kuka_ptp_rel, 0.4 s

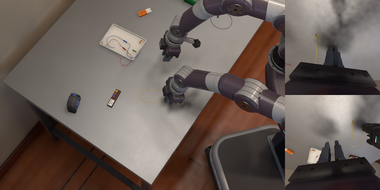R joints 29 25 44 82 9 19 -28, 439 -390 106, 17 -4 -98, 17 99 -1, 18. L joints -49 80 9 39 -10 41 51, 465 -243 15, 20 -6 -98, 8 100 -5, 4. Torso joints 779. Camera 726 368 1590, -9 -38 -92, -97 24 0

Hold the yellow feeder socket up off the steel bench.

R: PTP_REL {A1 -0.08, A2 0.03, A3 -0.01, A4 -0.01, A5 -0.04, A6 -0.03, A7 0.11}
L: PTP_REL {A1 -0.14, A2 -1.12, A3 0.38, A4 0.83, A5 -0.26, A6 0.06, A7 0.09}
L: GRIP(0.0)
